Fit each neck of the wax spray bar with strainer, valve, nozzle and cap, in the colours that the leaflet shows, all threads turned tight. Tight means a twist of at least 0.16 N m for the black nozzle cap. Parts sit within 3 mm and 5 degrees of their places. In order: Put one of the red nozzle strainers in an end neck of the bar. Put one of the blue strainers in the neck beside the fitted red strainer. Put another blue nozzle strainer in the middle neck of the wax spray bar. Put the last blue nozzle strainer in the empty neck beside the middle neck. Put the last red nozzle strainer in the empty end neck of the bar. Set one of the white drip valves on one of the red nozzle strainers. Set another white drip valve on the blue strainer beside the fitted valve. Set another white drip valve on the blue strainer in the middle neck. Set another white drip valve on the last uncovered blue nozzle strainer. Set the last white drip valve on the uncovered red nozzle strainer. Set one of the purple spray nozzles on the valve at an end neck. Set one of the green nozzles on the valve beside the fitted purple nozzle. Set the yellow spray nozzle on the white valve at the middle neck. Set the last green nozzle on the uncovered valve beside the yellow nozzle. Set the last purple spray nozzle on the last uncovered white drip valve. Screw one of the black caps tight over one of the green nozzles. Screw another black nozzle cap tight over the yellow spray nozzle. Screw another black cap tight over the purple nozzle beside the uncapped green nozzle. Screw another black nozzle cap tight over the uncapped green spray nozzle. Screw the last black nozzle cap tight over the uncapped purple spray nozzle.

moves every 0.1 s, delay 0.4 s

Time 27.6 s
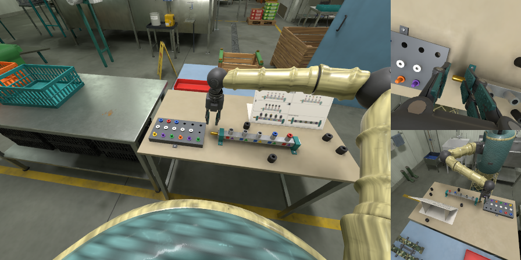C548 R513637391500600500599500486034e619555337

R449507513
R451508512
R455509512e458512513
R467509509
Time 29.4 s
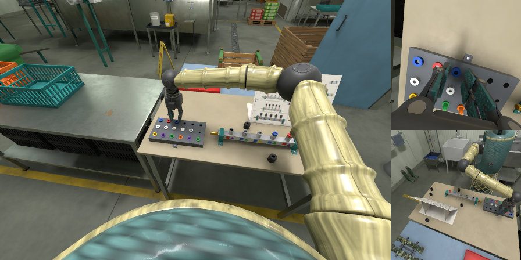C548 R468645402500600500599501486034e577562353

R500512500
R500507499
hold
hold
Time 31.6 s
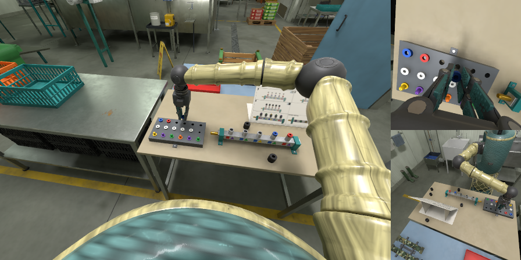C548 R484637398499600501599501486018e596555348

R549493486
R549493486
R550494486
R550494486
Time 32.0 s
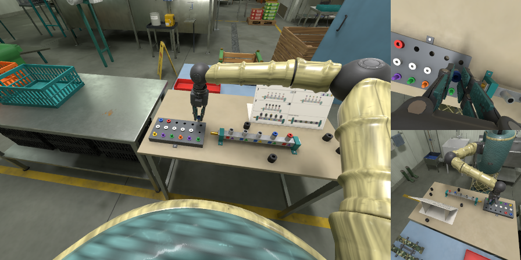C548 R506633392499600500599501487018e616553338

R549495486e539502468
R549495486e537503467
R549496486e536503465
R549496486
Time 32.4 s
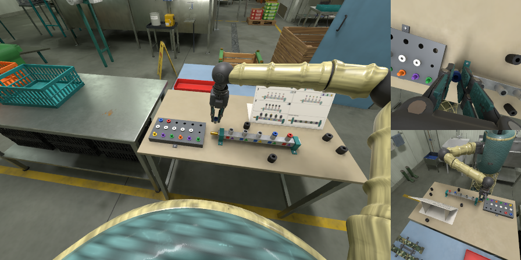C548 R528630386500600500599500487018e635551325

R549498486
R548499487
R546501487500500500500
R542504488
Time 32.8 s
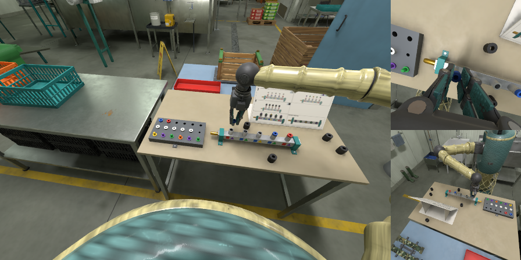C548 R551628380500600500599500487018e651552309

R531507491e516509476
R518508495e509509487
R507506498
hold
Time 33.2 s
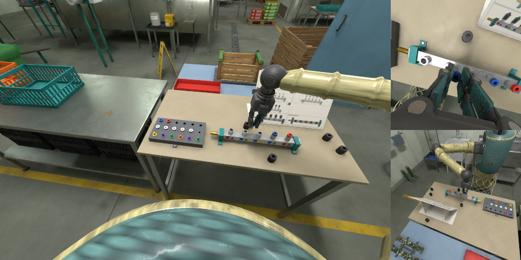C548 R572628375499600500599501487018e664554293

hold
hold
hold
hold
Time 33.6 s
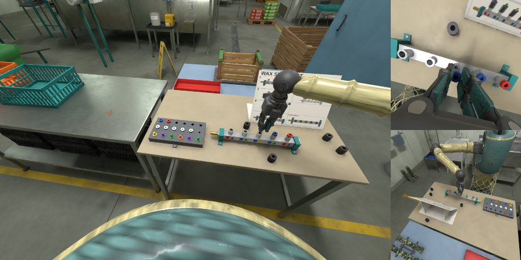C548 R579631373500600500599500486018e666557289

hold
R498499500
hold
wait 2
R500501500
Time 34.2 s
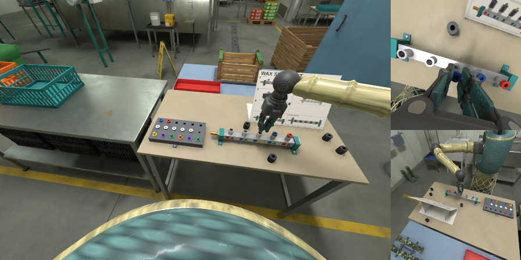C548 R579630373500600500599500486018e666557289

R500503500
R499505500
R499505500
R499505500
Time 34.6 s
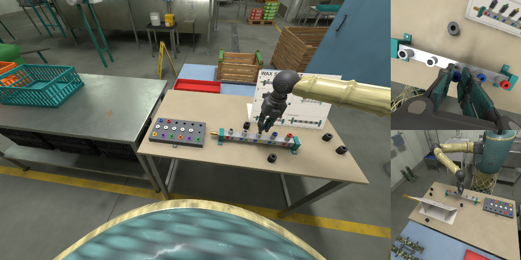C548 R579631373500600500599500487018e666557289

R499504500
R500504500
R500505500
R499505500
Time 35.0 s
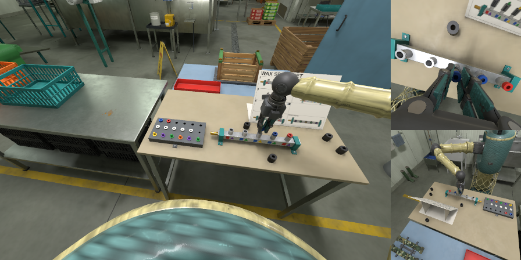C548 R579633373500600500599500487018e666558290

R499505500
R499505499
R500505499
R500505500
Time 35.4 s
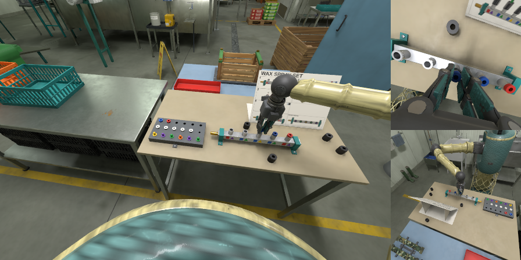C548 R579635373500600500599500487018e666558290

R499504500
R499504500
R500504500
R500503500
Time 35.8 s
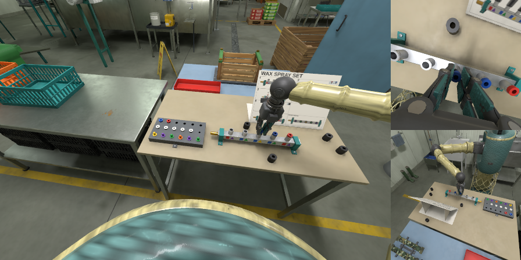C548 R579637373500600500599500487018e666559290

R500500500
hold
hold
hold
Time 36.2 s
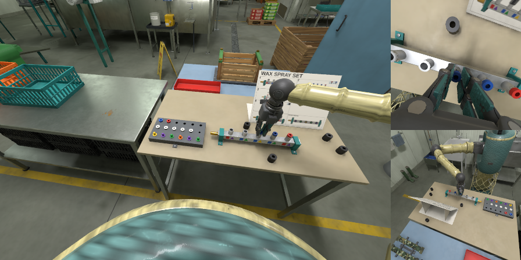C548 R579639373500600500599500487018e666560291

R499500500
hold
R499500500500500500516
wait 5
R500494500
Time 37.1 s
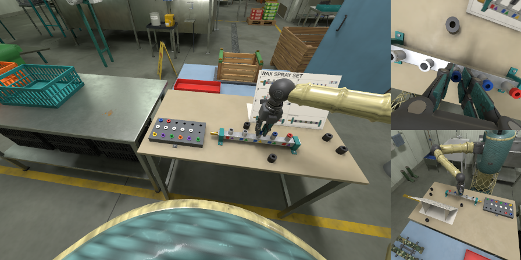C548 R579639373500600500599500487035e666560291

R497489501
R480489505
R462493509
R452497512
R450499513e471495539
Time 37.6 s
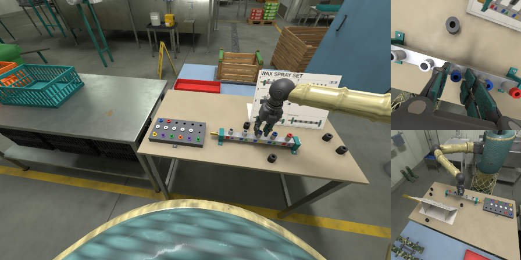C548 R579637373500600500599500486035e665558291

R451500512e470499538
R451501512e468499537
R450501513e466499536
R450501513
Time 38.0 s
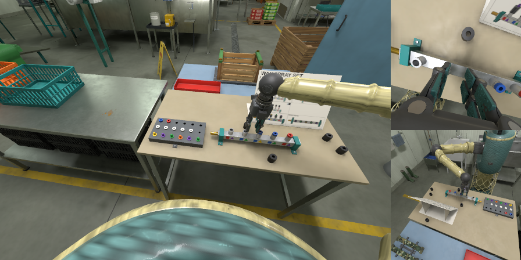C548 R562635377500600500599500487035e655555305

R450502512
R450502512
R450503512
R450503513e460503528
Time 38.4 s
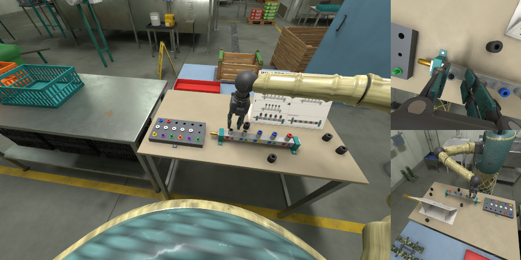C548 R540635382500600500599500487035e640555322

R450502513e458505527
R451503513e457504525
R451504512e456503523
R450504512e456505521
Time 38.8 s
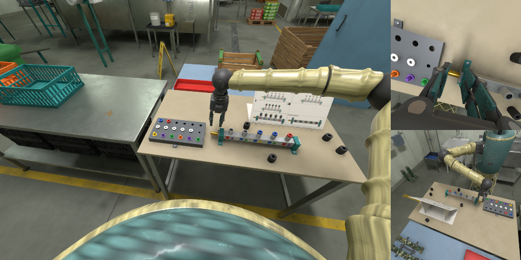C548 R518637388500600500599500487034e622554335

R451503513e455505519
R451503513e454505517
R450504512e454506515
R450505512e452509514
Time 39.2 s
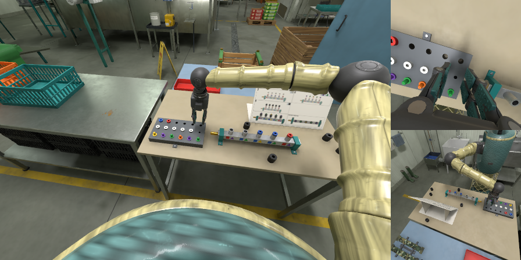C548 R496638393500600499599500487034e602556346

R451506513
R452506513
R454506512
R458507511
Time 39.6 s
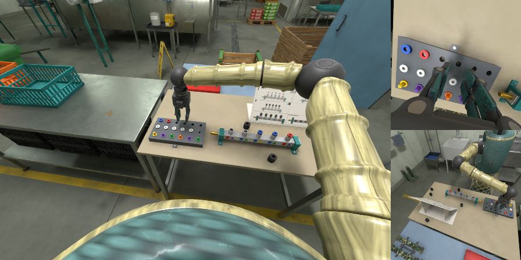C548 R473640398500600499599500487034e580559352

R468507508
R480507506501500500500
R492504503
R498501501
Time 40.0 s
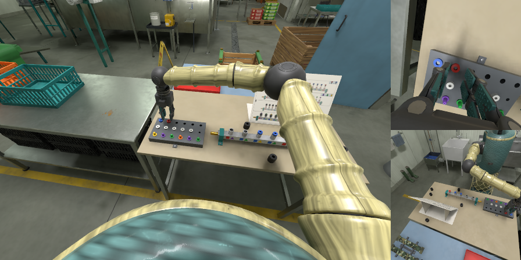C548 R452643403500600499599500487035e559563356

hold
hold
hold
hold
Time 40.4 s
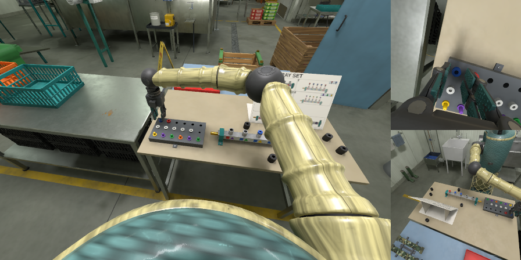C548 R444645405500600500599500487035e553565356

R501500500
R502500500
hold
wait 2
R499507499
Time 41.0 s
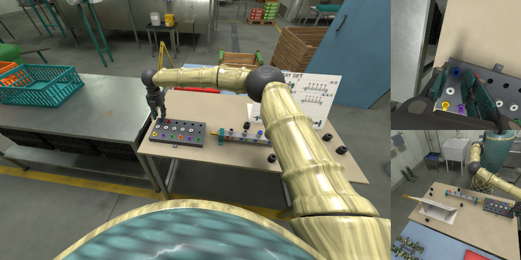C548 R445645405500600500599500487035e554565356

R499514499
R500515500
R500512500
R500506500
R500502500
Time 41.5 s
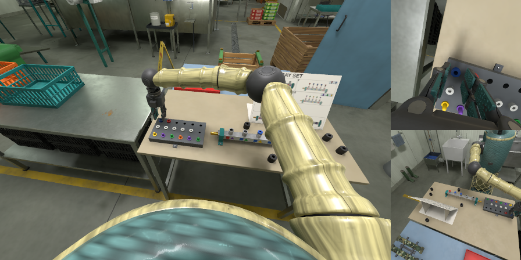C548 R444647405500600500599500487034e553566356

hold
R500500499500501500476
hold
hold
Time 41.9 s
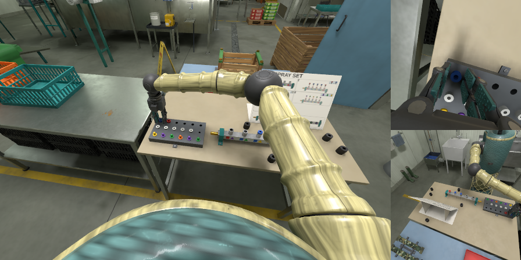C548 R444652405500600500599500487035e553568356

hold
hold
hold
R500494500
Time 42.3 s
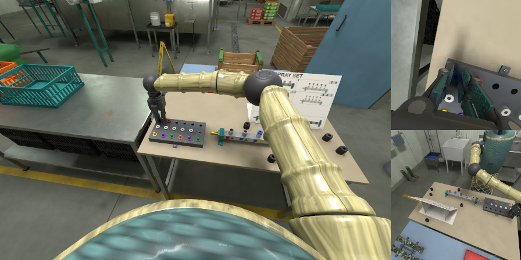C548 R444652405500600500599500486019e553568356

R500488500
R500481500
R502476499
R517473495
R534472491
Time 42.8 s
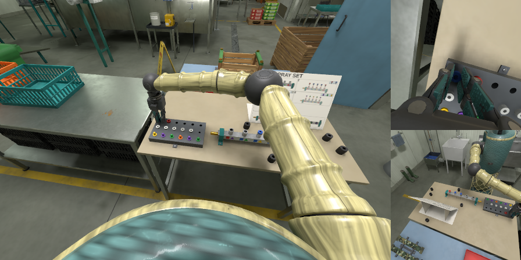C548 R445649405500600500599500486018e553567356

R546476488
R550483486
R551488485
R552491485
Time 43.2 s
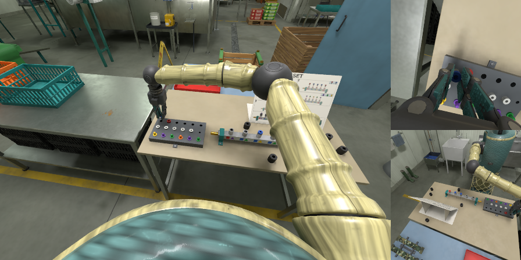C548 R452638403500600501599501486018e563559355

R553492486
R553493486
R552494485
R552495485e549499479
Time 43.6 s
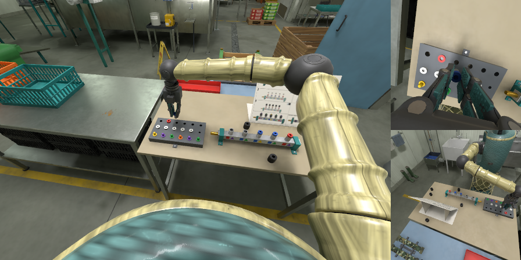C548 R475632397499600501599501486018e586554350

R553496485
R554497486
R553497486
R552498485
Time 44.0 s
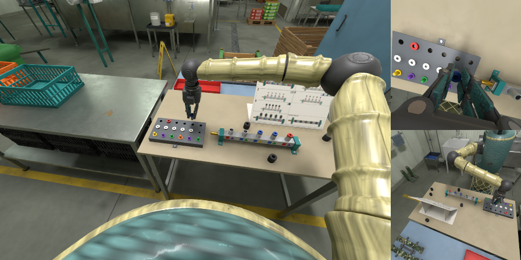C548 R498629392499600501599501486018e608551342

R553499485
R553499486e541505468
R553500486
R552502486
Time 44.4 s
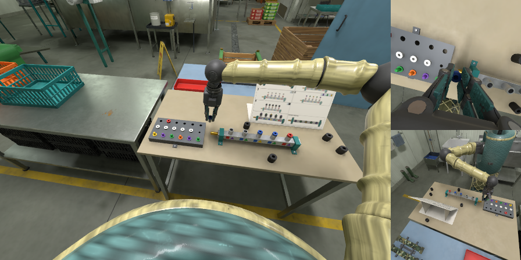C548 R521627386499600500599501486018e628550330

R550503486
R545505487
R534507490
R522508494e514508484
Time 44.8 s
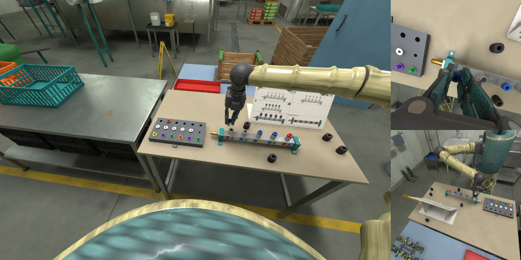C548 R545627380499600500599501486018e646552314

R510505498
hold
hold
hold
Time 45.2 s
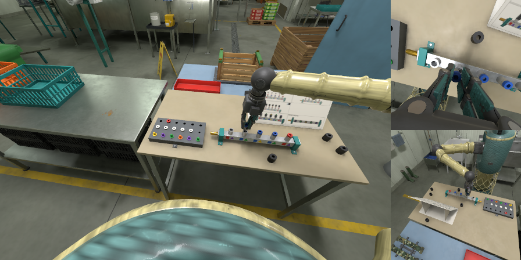C548 R561630376499600500599501486018e657555303

hold
hold
hold
hold
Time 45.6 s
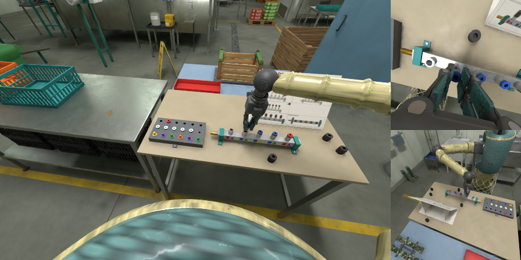C548 R561631375500600500599500486018e657555303

R498500500
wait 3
R500501499
R499503499
R499505500
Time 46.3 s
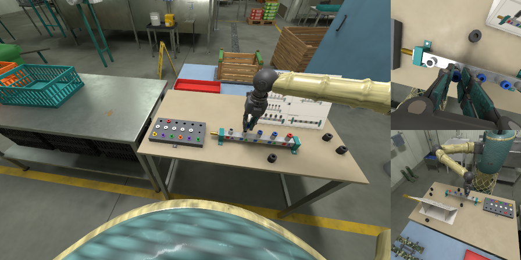C548 R561631375500600500599500486018e657555303

R499505500
R500504500
R500504500
R499505500
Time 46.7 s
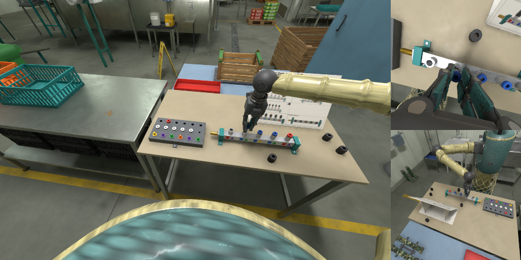C548 R561632375500600500599500486018e657556303

R499505500
R499504500
R500504500
R500505500
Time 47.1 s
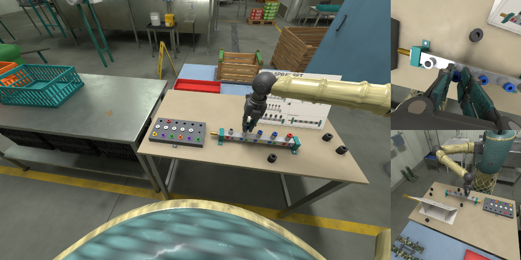C548 R561634375500600500599500486018e657556303

R499505500
R499504499
R500504499
R500505500
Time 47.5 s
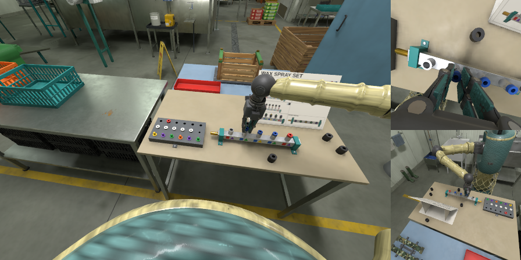C548 R561636375500600500599500486018e657557304

R500505500
R499504500
R499500500
hold
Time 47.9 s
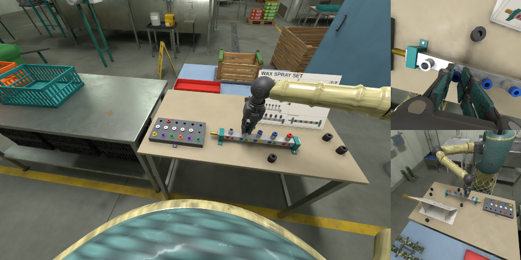C548 R561639375500600500599500486018e657558304

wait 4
R500500500500500500516
hold
hold
hold
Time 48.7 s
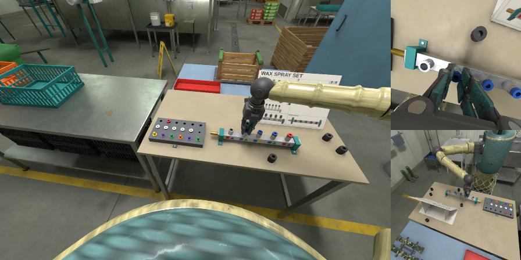C548 R561639375500600500599500486018e657558304

hold
hold
R499494500
R496489501
